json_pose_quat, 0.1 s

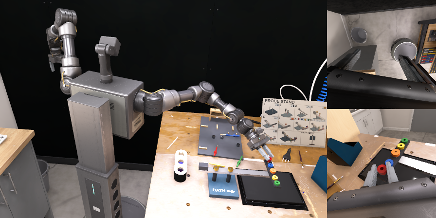R 228 -879 147, -48 -76 -44, -85 53 0, 25. L 308 576 344, 0 0 -100, 0 -100 0, 110. Base. Camera -1000 -755 1083, 79 32 -51, 39 -92 2
{"right": {"position": [0.228, -0.879, 0.147], "rotation": [0.465, 0.411, -0.742, 0.255], "gripper": 0.025}, "left": {"position": [0.308, 0.576, 0.344], "rotation": [0.000, -1.000, 0.000, 0.000], "gripper": 0.110}, "base": [0.000, 0.000, 0.000]}

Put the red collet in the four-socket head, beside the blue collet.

{"right": {"position": [0.229, -0.879, 0.137], "rotation": [0.465, 0.412, -0.741, 0.255], "gripper": 0.022}}
